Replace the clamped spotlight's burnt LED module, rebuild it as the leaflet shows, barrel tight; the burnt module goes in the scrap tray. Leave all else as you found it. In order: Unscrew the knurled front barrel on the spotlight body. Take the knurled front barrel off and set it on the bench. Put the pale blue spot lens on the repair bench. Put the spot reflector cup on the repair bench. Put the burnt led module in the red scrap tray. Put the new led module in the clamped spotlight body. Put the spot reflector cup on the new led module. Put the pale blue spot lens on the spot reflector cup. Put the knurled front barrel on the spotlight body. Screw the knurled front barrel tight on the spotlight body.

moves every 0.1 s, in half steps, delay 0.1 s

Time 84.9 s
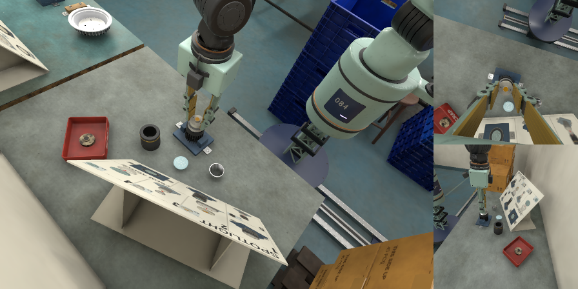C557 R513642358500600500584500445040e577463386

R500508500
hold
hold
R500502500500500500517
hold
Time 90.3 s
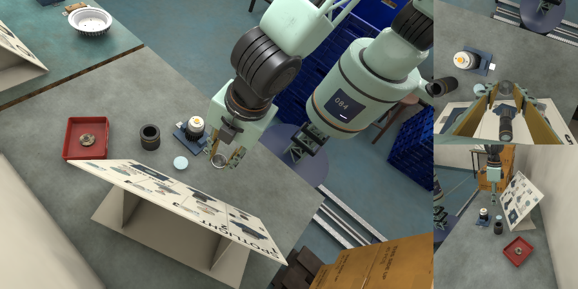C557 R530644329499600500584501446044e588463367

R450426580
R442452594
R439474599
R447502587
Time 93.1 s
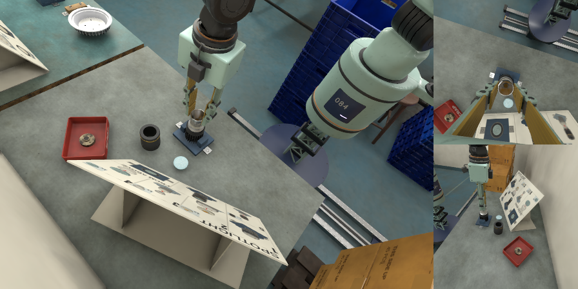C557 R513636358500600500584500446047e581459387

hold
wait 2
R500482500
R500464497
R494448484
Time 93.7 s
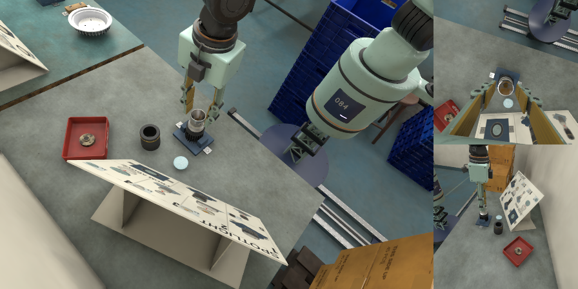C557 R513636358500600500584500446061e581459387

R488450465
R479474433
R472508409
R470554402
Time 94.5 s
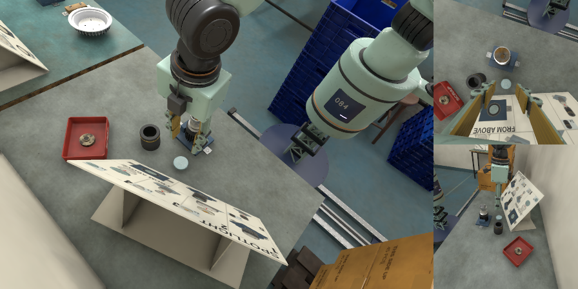C557 R505640335501600502584500446061e576470373

R499582492
R501554498
R502530501
R500512503
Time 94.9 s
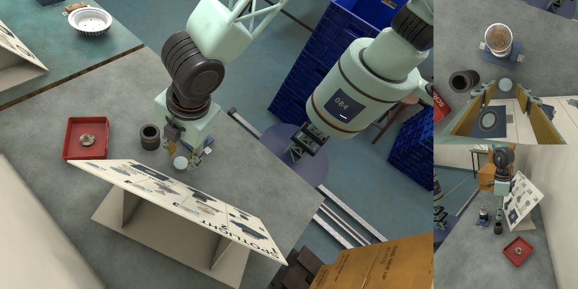C557 R504657332501600501584500446061e569481367

hold
hold
hold
R500512500
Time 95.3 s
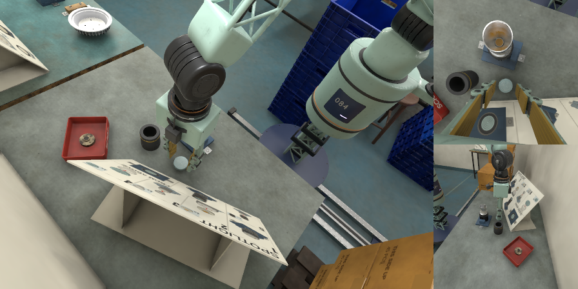C557 R504658332500600500584500446061e569481368

R500522500
R500526500
R500520500
hold
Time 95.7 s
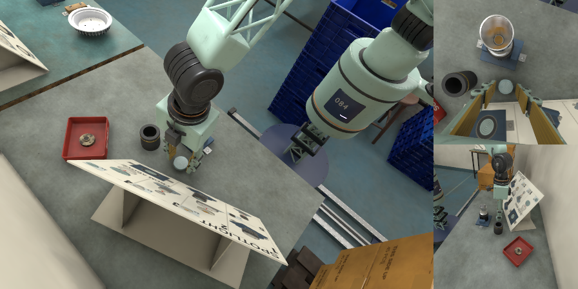C557 R504662332500600500584500446061e567484367

hold
R501500498
hold
hold
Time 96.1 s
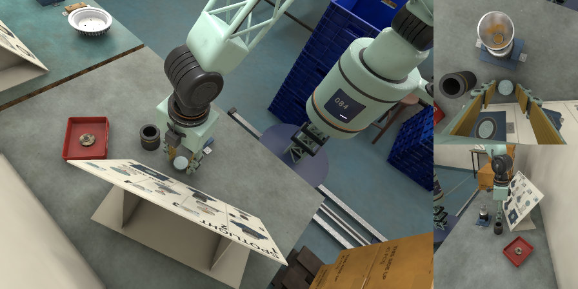C557 R504663332500600500584500446061e567484367

hold
R499500502500500500460
R500500500500500500460
R500500500500500500460
hold
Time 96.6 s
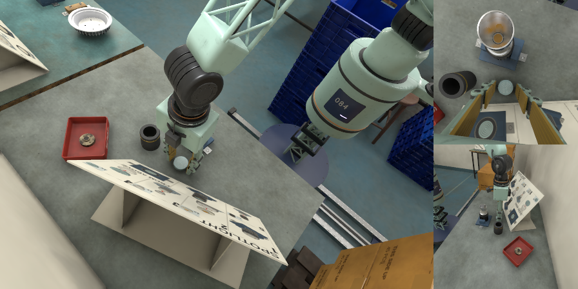C557 R504663332500600500584500446058e567484366

R500500500500500500460
R500500500500500500490
R500500500500500500490
R500500500500500500490
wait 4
R500488500
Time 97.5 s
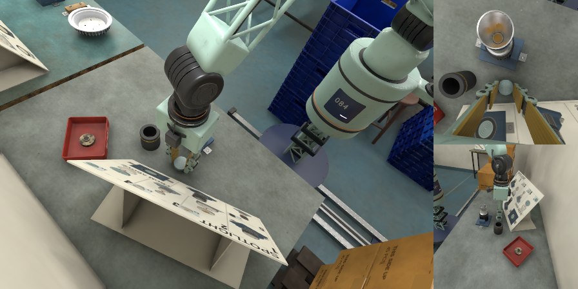C557 R504663332500600500584500446043e567484366

R500470500
R500442503
R501420506
R505398514
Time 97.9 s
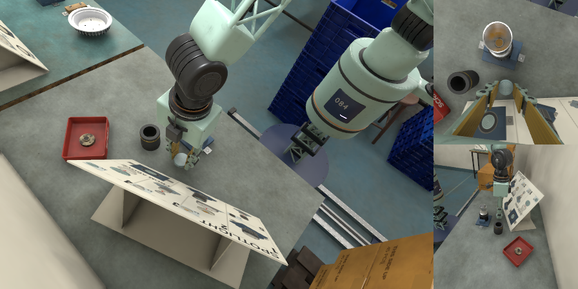C557 R504655332499600500584501446043e569480368

R508388523
R512390541
R517400559
R524424579
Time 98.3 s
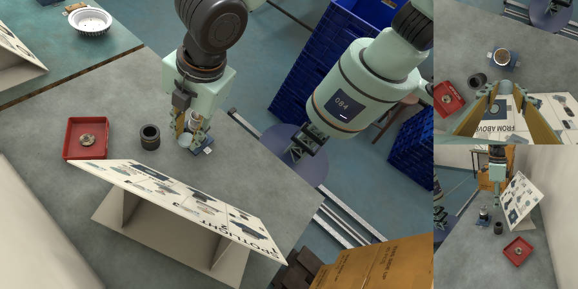C557 R506633338498600499584501446043e579466376

R529448593
R525486585
R520512564
R512530535
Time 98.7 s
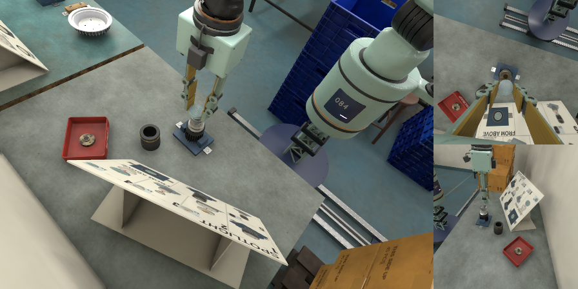C557 R511624354498600498584501446043e587454388

R505532514
R500524503
hold
hold
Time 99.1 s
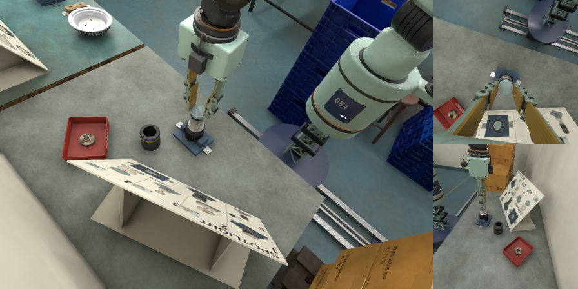C557 R513630358500600500584500446043e584456388

hold
hold
R500504500
R500508500
R500510500
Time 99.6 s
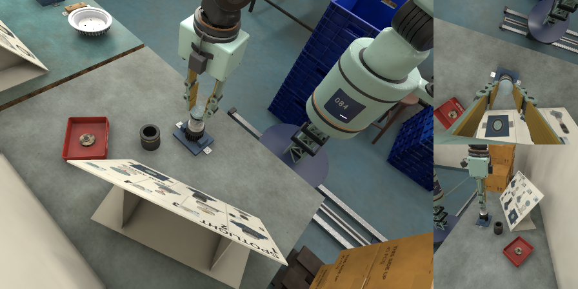C557 R513630358500600500584500446043e584456388

R500510500
R500510500
R498510499
hold
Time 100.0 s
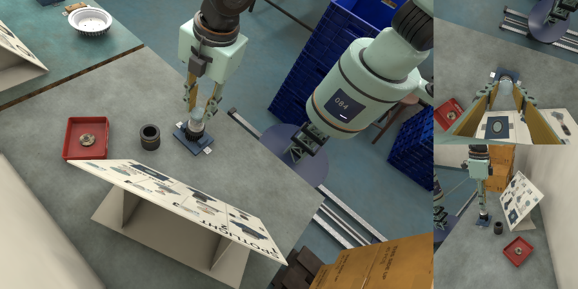C557 R513632358500600500584500446043e583457388

R500502500
hold
hold
R500502500500500500518
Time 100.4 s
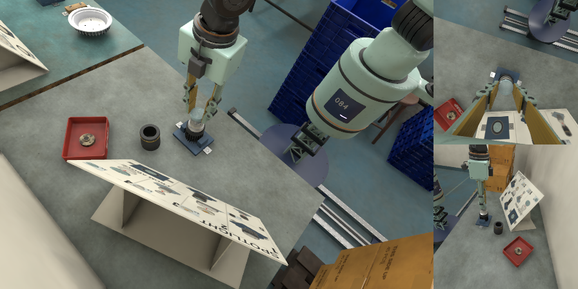C557 R513633358500600500584500446043e583458388

hold
hold
hold
hold
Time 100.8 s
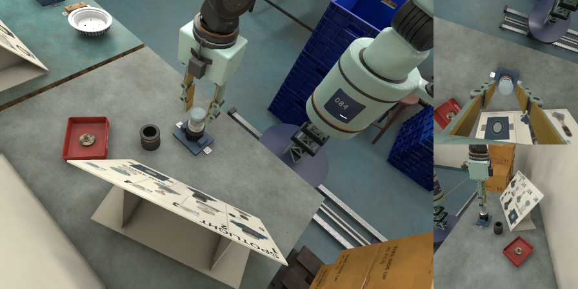C557 R513633358500600500584500446062e582458388

hold
R500480500500500500513
R494462498
R465454490
R431468480
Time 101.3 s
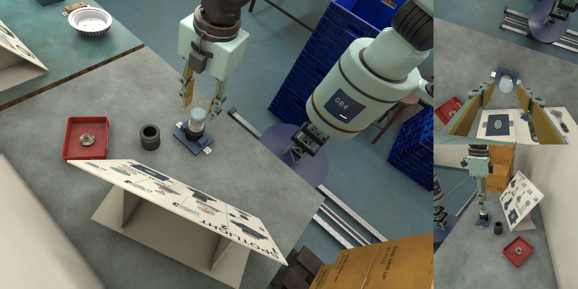C557 R512629358499600500584501446068e584456388

R398492471
R383514468
R383546468
R398572471499500502500
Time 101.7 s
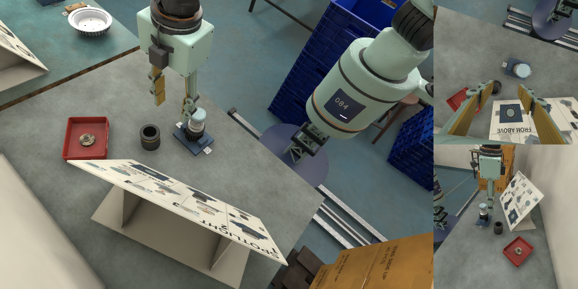C557 R491627353501600501584500446075e576464387

R432586481
R464584489
R488560496
R497534498
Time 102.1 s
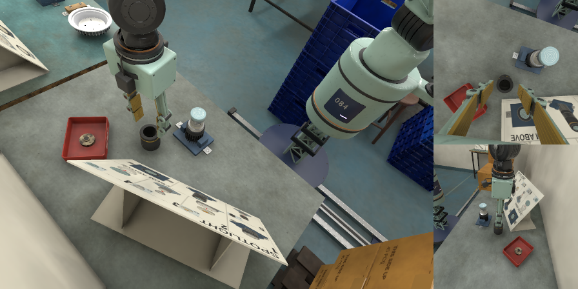C557 R479643349502600501584498446075e562481382

R500514500
hold
hold
hold
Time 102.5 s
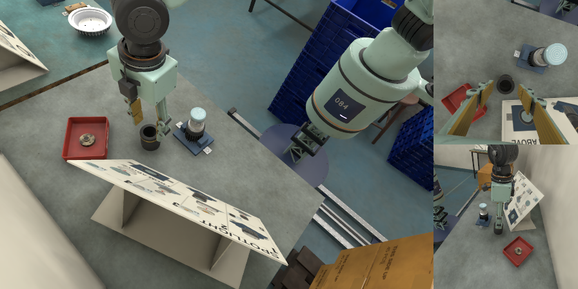C557 R479646349500600500584500446075e561483382

R500512500
R500528500
R500544500
R500552500
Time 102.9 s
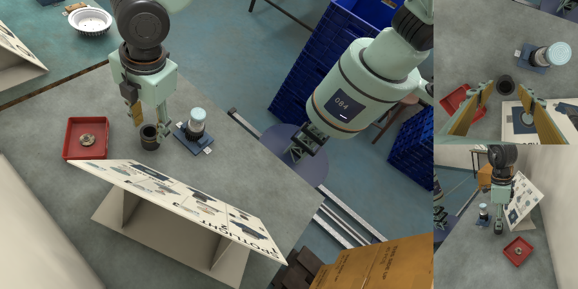C557 R479649349500600500584500446075e560484382

R500544500
R500530500
R500514500
R500506500
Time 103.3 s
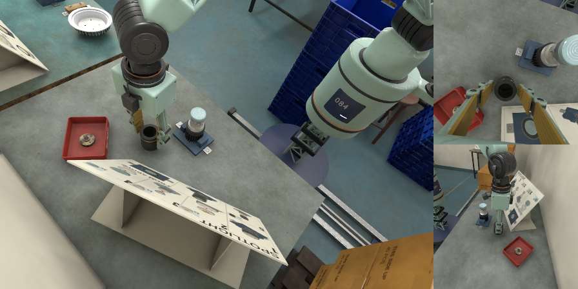C557 R479657349500600500584500446075e557489380

hold
hold
R500500500500500500460
R500500500500500500460
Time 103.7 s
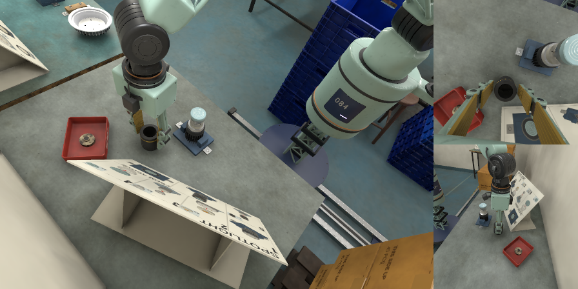C557 R479657349500600500584500446075e557489380

R500500500500500500460
R500500500500500500460
R500500500500500500460
R500500500500500500490
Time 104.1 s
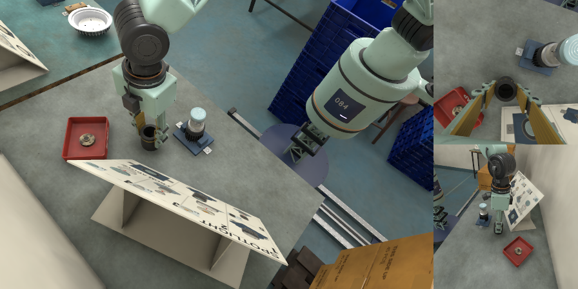C557 R479657349500600500584500446058e557489380

R500500500500500500490
R500500500500500500490
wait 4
R500486500500498500500
R500466500500492500500
R504432501500472500500
R509404501500448500500
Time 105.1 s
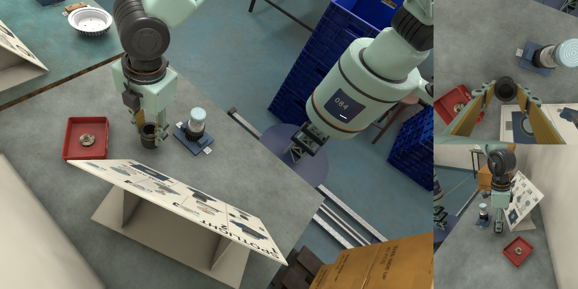C557 R479653349500600500586500450058e558487381

R521382505501430498500
R533376509501422498500
R556386515502418497500
R575398522502414497500
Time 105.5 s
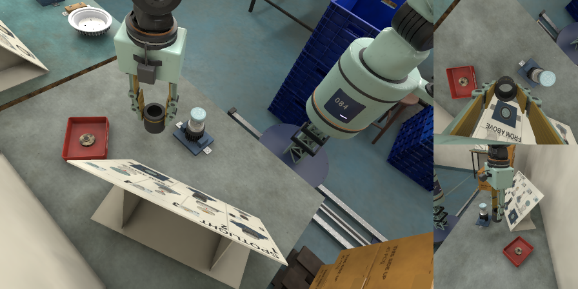C557 R484630350498600499600502497058e568473384

R598424528502414497500
R611450531502418497500
R603484528504424495500
R582510522502436494500
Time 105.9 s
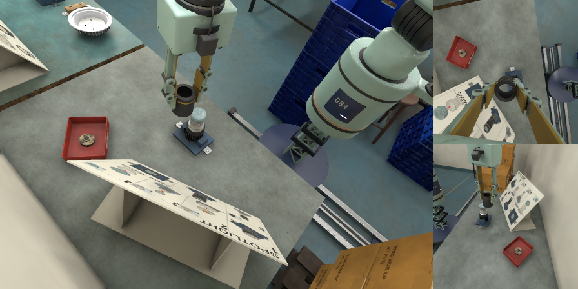C557 R501616355497600499587503549058e586454390

R547530514502460494500
R520536507502482494500
R502526501
hold
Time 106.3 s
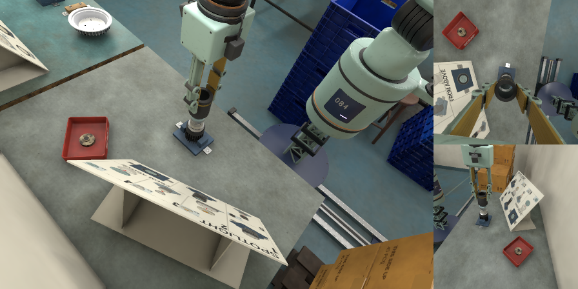C557 R513621358500600500567500574058e589451391

hold
hold
R500508500
R501516498
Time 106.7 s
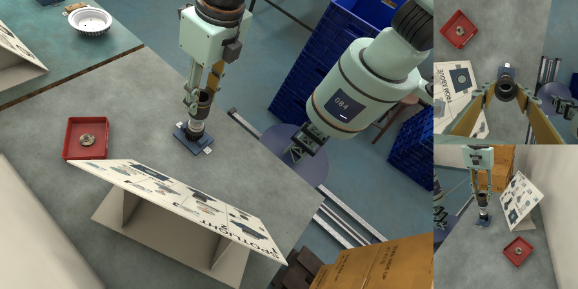C557 R513622358500600500568500574058e588452390

R501528498
R502534501
R502544501
R500548500
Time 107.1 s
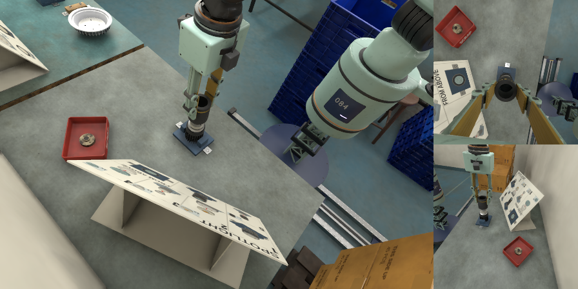C557 R513628358500600500568500574058e585455389

R500542500
R500532500
R500524500
R500516500
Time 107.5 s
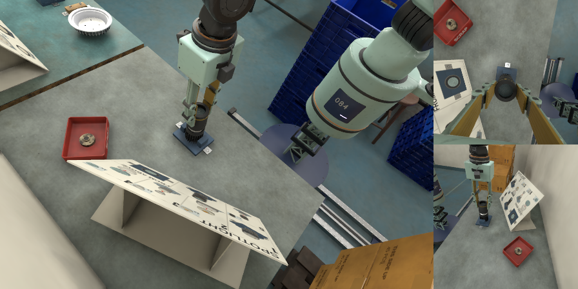C557 R513636358500600500568500574058e581459387

hold
hold
R500502500499532502500
R500502500499566502500
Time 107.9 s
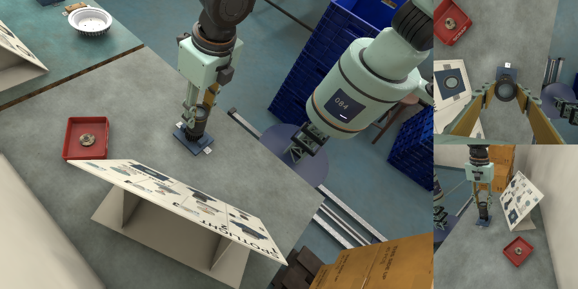C557 R513637358500600500569500573058e580460387

R500502500499584502500
R500502500499584502500
R500502500499584502500
R500502500499584502500
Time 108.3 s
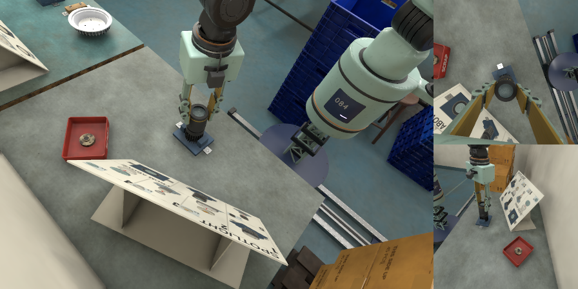C557 R513637358500600501597500523058e580460386

R500502500499584502500
R500502500499586502500
R500502500499588502500
R502502501499588502500
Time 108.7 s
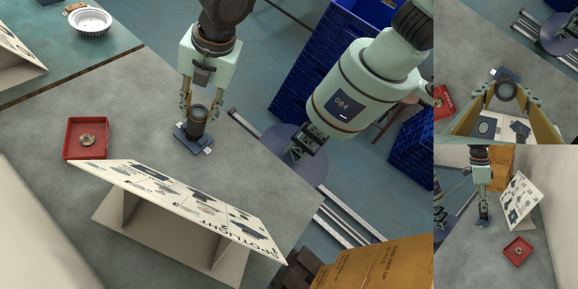C557 R513637358500600500593500463058e580460387

R502502501500586500500
R500502500500586500500
R500502500500586500500
R500502500500588500500
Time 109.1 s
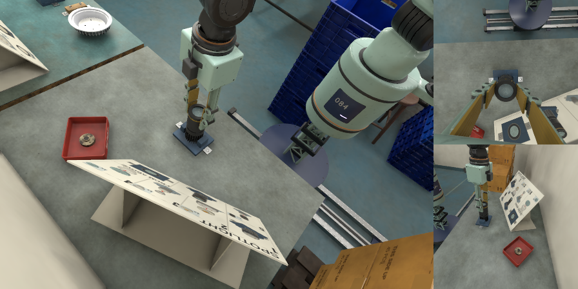C557 R513637358500600500554500416058e580460387

R500502500500588500500
R500504500500588500500
R500504500500588500500
R501504498500586500500
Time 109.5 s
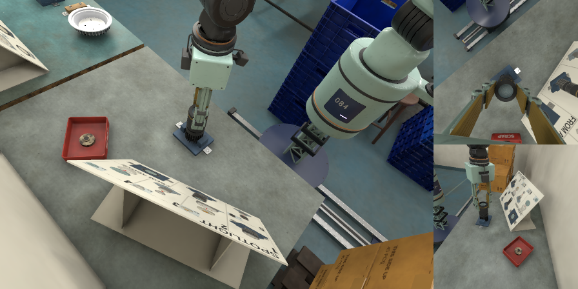C557 R513637358500600500494500400058e580460387

R501504498500586500500
R500504500500586500500
R500504500498588499500
R500504500498588499500
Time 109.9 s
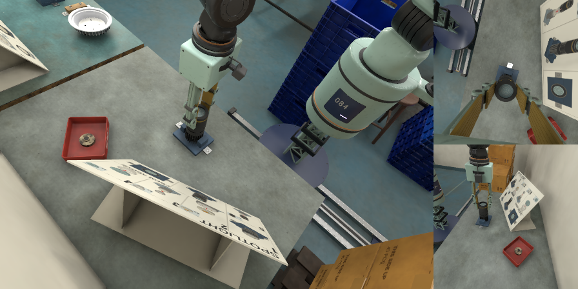C557 R513638358500600500443500418058e580460387

R501504498498588499500
R501504498500588500500
R501504498500586500500
R500504500500586500500
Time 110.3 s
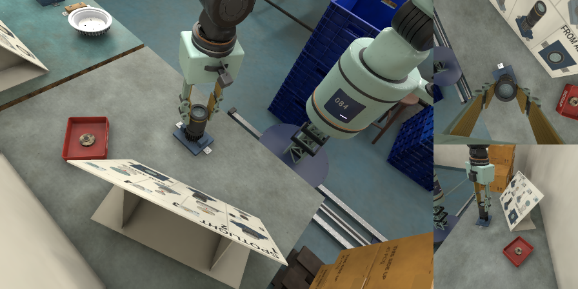C557 R513638358500600500403500474058e580460387

R500504500498588499500
R500504500498588499500
R501504498500586500500
R501504498500584500500
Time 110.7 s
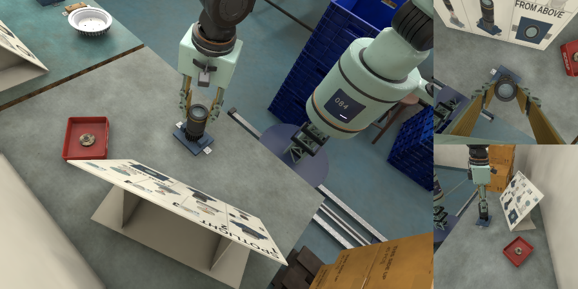C557 R513638358500600500407500536058e580460387

R501504498500572500500
R500504500499554502510
R500504500500532500500
R500504500500514500500
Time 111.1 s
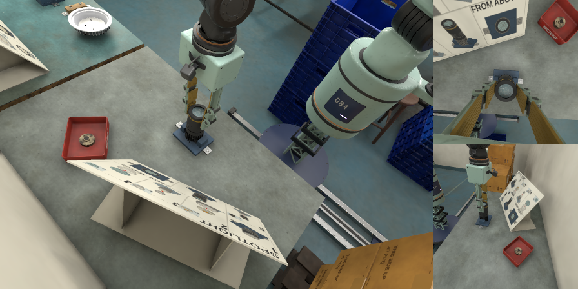C557 R513638358500600500433500574058e580460387

hold
hold
hold
R500500500500494500500
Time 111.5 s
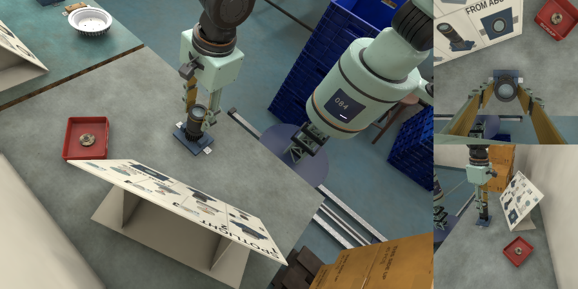C557 R513638358500600500435500576068e580460387

R500500500500466500500
R500500500500434500500
R500500500500416500500
R500500500500412500500
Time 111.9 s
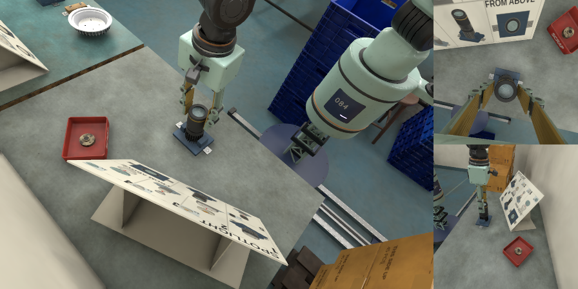C557 R513638358500600500415500553068e580460387

R500500500500414500500
R500500500500414500500
R500500500500414500500
R500500500500414500500
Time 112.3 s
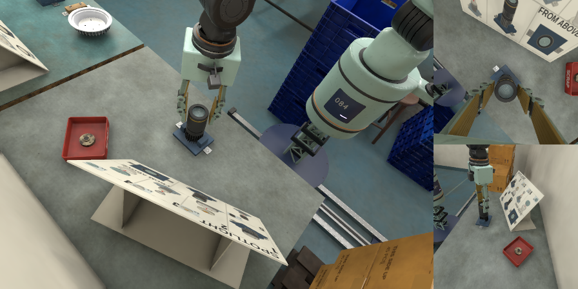C557 R513638358500600500400500493068e580460387

R500500500501414498500
R500500500501414498500
R500500500500414500500
R500500500500414500500
